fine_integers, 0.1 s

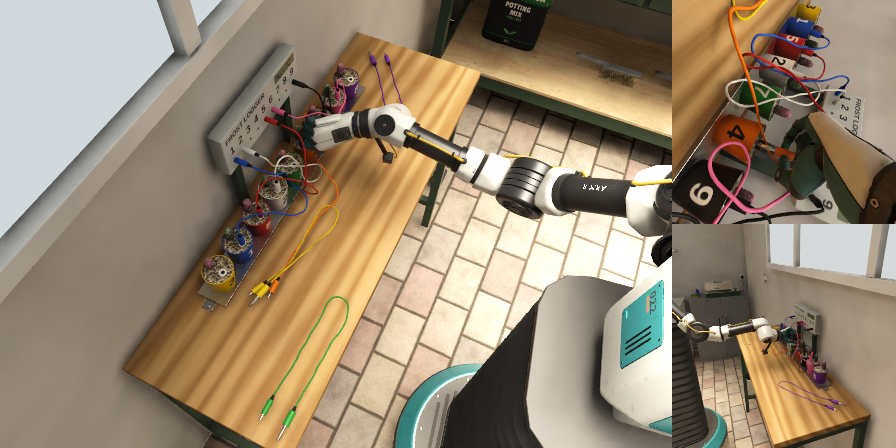R 692 -435 115, 82 -45 -36, 48 88 -1, 1, tips 16 35 106, 20 57 109, 6 46 62, -10 44 56, -23 42 50. Base. Camera 368 325 1064, 16 -48 -86, -95 -30 -1
69171,-43457,11523,4762,18904,-3383,115,1578,3513,10625,1972,5693,10884,649,4563,6157,-1010,4395,5554,-2253,4227,5048,0,0,0

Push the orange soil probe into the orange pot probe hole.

69374,-43502,11551,4952,18358,-3009,0,1889,4987,9806,2129,4121,9875,651,4572,6160,-1017,4403,5548,-2226,4221,5063,7,22,0
